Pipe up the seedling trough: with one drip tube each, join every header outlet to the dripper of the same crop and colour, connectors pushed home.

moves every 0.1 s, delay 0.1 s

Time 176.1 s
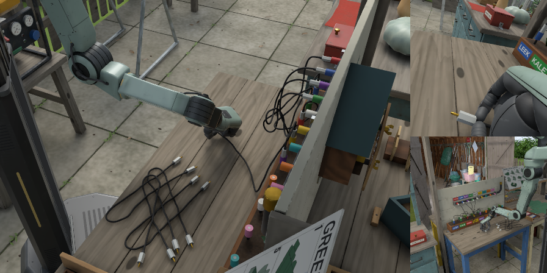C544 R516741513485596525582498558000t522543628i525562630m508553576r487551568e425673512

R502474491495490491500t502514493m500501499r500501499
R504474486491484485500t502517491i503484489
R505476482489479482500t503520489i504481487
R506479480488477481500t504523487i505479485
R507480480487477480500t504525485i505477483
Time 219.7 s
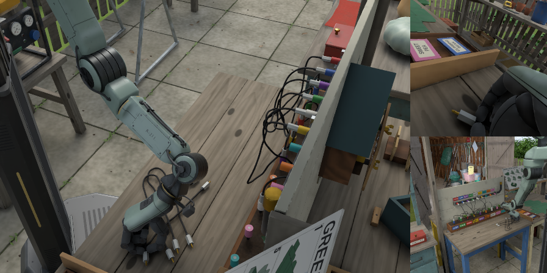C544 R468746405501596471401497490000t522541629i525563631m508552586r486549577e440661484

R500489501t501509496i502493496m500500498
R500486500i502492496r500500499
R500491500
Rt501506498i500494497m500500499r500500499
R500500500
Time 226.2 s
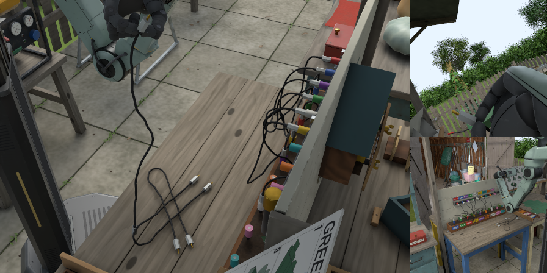C544 R477598417519530407409468472000t522543629i525563631m508552585r486549576e446664501

hold
R496499510
R493498520
R490498529
R488498535
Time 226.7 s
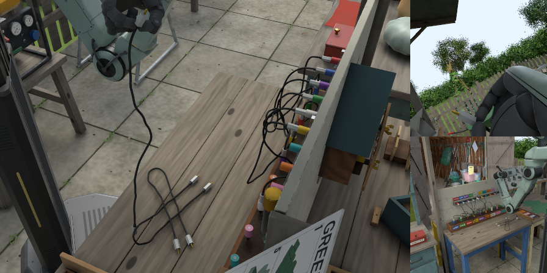C544 R474597425519530407410468472000t522543629i525563631m508552585r486549576e445665505

R488500537
R490502535
R492502528
R494501520
R497501510
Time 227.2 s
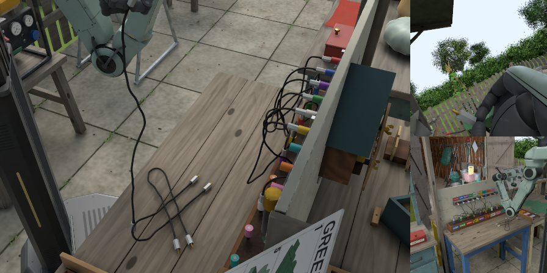C544 R469598442519530407410468472000t522543629i525563631m508552585r486549576e441668514

hold
hold
hold
hold
hold
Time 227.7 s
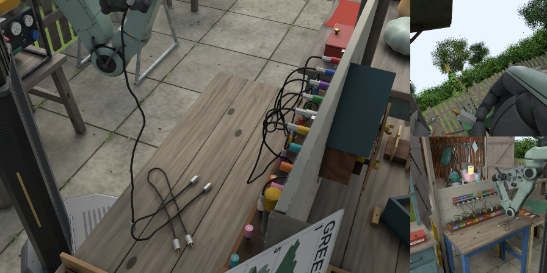C544 R469598442519530407409468472000t522543629i525563631m508552585r486549576e441668514

R499504490
R497509478
R497514468
R499516462
R504516460
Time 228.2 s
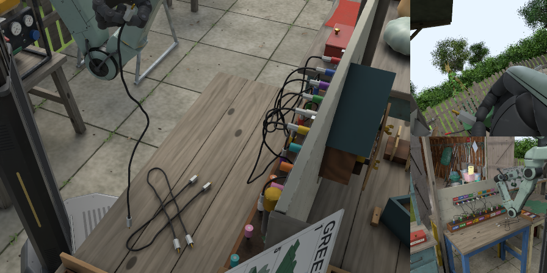C544 R468604429519530407409468472000t522543629i525563631m508552585r486549576e436670510

R509515461
R515514462
R519514463
R523515466
R526516468
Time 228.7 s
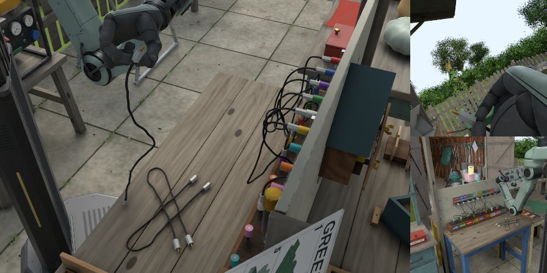C544 R476612408518530406409468472000t522543629i525563631m508552585r486549576e438668502

R528516471
R529517474
R525514480
R518510486
R509505493
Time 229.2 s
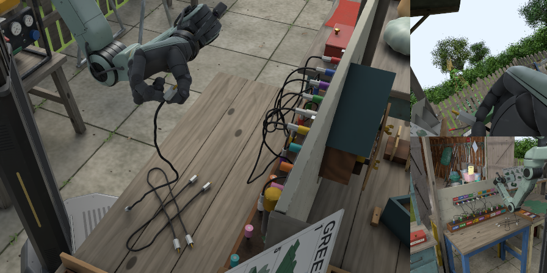C544 R490620395518530406409468472000t522543629i525563631m508552585r486549576e444663496

hold
R500500501
R500500501
hold
hold
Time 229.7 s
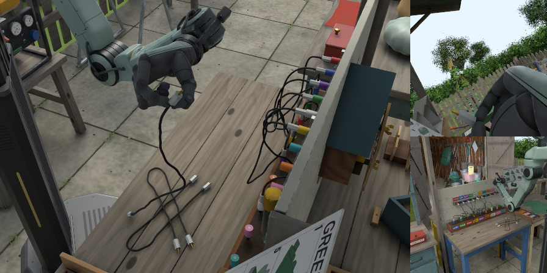C544 R490620395519530407409468472000t522543629i525563631m508552585r486549576e444663496

hold
hold
hold
hold
R500494504500500501500
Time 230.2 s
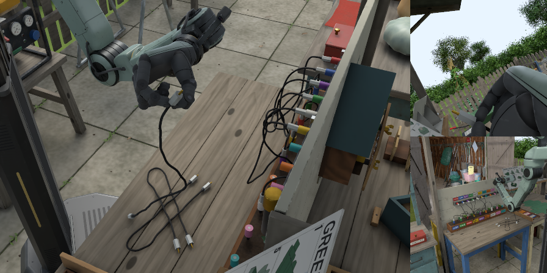C544 R491620395519530407409468472000t522543629i525563631m508552585r486549576e444663496

R500488507500500502500
R500488507500499503500
R500491506500498505500
R502497504500497509500
R505503501500495513500
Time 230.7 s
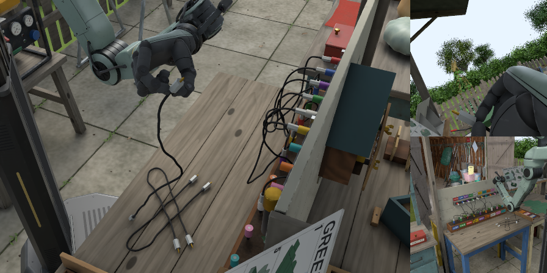C544 R491616398518532407414460469000t522543629i525563631m508552585r486549576e444663497

R506507499500494515500
R507510498500494516500
R507513497500494517500
R508514496500494518500
R508516496500493518500
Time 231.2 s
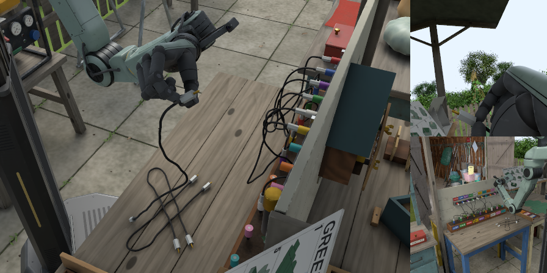C544 R495622396517539409435436460000t522543629i525563631m508552585r486549576e439667499

R508517497499493518500
R508517497498493518500
R508516497498493518500
R508516497498493518500
R509517497498493518500
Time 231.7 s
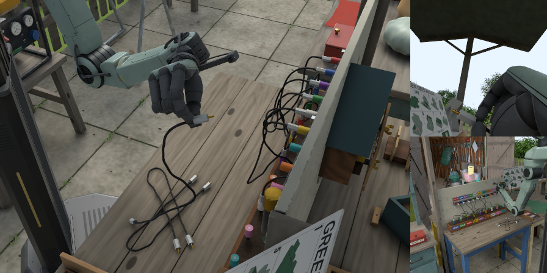C544 R500632395514542410467417455000t522543629i525563631m508552585r486549576e432670502

R509517498498493518500
R509516498497492517500
R509517498497492517500
R509518498497493517500
R509518499496492517500
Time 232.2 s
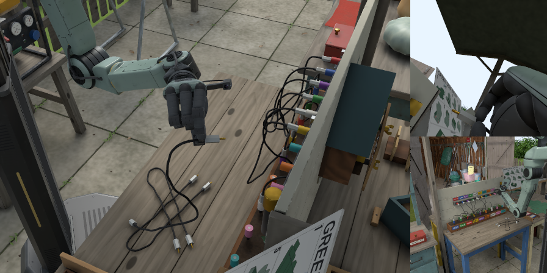C544 R505641393512542410503409458000t522543629i525563631m508552585r486549576e426672504

R509518500496492517500
R509518499496492517500
R509518499495491517500
R510519501495491516500
R510520501495491516500
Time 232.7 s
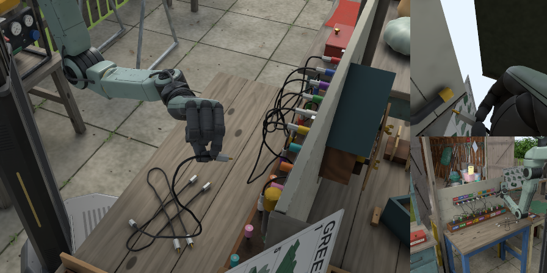C544 R510652393513538408539413469000t522543629i525563631m508552585r486549576e421673506

R509520501494491516500
R509520501494491516500
R509520501493490515500
R510520501493490515500
R510522501493490515500
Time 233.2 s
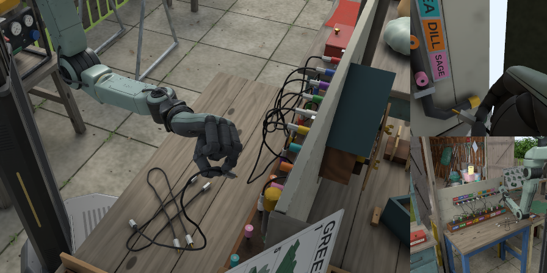C544 R516663393518531407568427489000t522543629i525563631m508552585r486549576e418674506

R510521502493490514500
R508518501494491511500
R507515501495492509500
R507515501495493508500
R508519501494492509500
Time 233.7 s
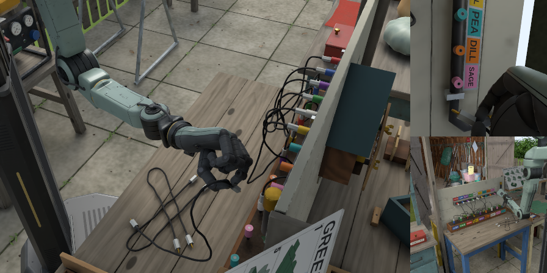C544 R521672394527524407582443509000t522543629i525563631m508552585r486549576e418674505

R510522502492489511500
R510523502491488511500
R510524502490488511500
R510523504490487511500
R509523505491487511500
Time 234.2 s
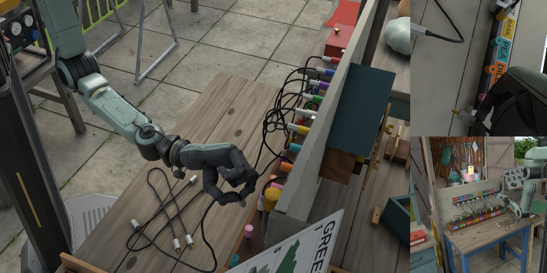C544 R527684396544515411586466537000t522543629i525563631m508552585r486549576e420672500

R509523505491487510500
R508522504491488508500
R507521505493489507500
R507519504494490506500
R506517503495493504500
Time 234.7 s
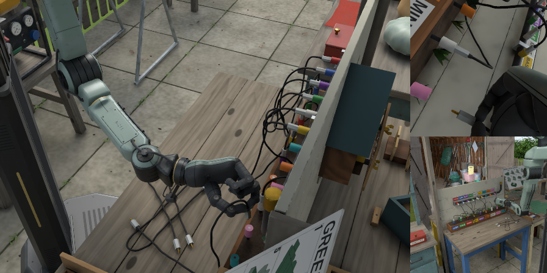C544 R532695399560509421580486559000t522543629i525563631m508552585r486549576e423670492

R506513502497496503500
R505511500499497502500
R504509499
R502506499
R501502500
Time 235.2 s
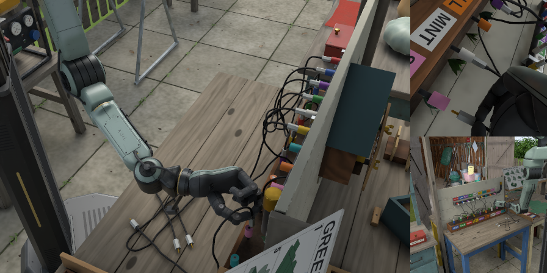C544 R535701399564508423577490563000t522543629i525563631m508552585r486549576e426668488

hold
hold
R498501503
R496502506
R496502505499500501500
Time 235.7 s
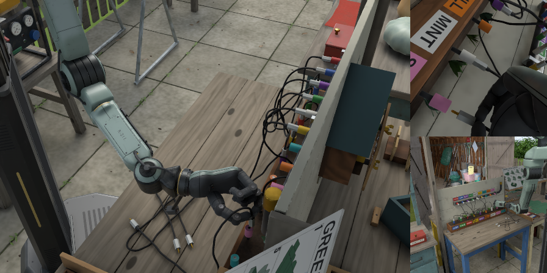C544 R534702400564508423577490563000t522543629i525563631m508552585r486549576e425668490

hold
hold
hold
R500501499
hold
